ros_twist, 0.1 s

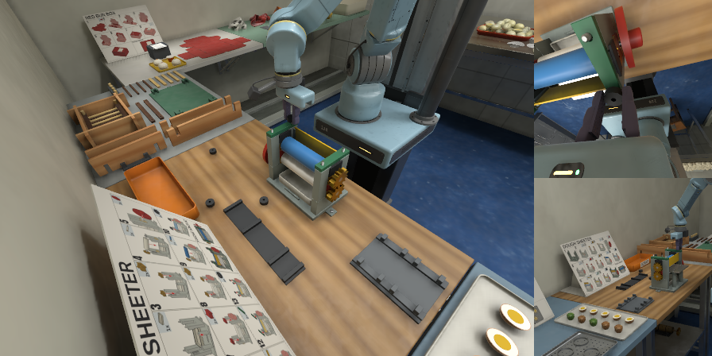R 420 10 196, 0 2 -100, -7 -100 -2, 25. Base. Camera 815 449 539, -41 -59 -70, -78 62 -6

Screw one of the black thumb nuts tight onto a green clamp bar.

twist: {linear: {x: -0.006, y: 0.000, z: 0.000}, angular: {x: 0.00, y: 0.02, z: -0.51}}
gripper: {position: 0.000}
cmd_vel: {linear: {x: 0.000, y: 0.000}, angular: {z: 0.00}}
